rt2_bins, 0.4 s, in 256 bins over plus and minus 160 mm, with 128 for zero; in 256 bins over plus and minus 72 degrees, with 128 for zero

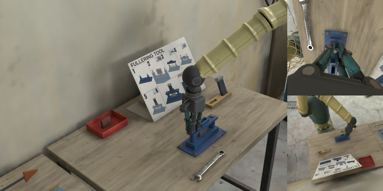R 683 168 109, -1 0 -100, 90 -44 -1, 13. Base. Camera 223 1330 988, 44 -74 -50, -87 -48 -5

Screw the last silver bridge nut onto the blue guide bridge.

0 129 128 128 128 127 210 197 128 128 128
